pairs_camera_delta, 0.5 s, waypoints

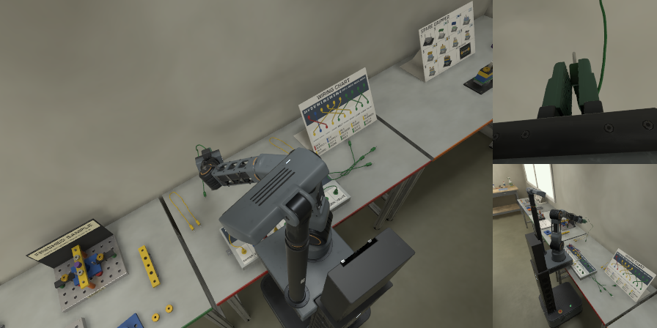R -150 -40 1185, -20 -43 88, -94 34 -4, 12. Base. Camera 1287, -13 -57 -81

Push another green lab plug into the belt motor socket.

position x=+115 y=+64 z=+94 rotation rx=-15.2 ry=-3.5 rz=+5.1 grip=-12 | base forward=+0 left=+0 turn_left=+0.0
